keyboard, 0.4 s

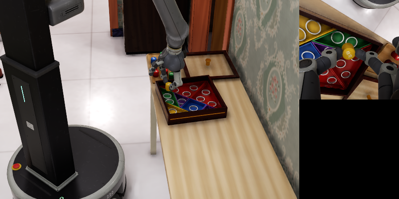R 83 1026 1483, -8 99 13, -53 -15 84, 24, tips 0 -25 175, 30 94 176, 0 22 177, -30 100 175. Base. Camera 1814, 0 60 80, 100 0 0

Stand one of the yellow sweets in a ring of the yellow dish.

> d13 f4 s77 x15
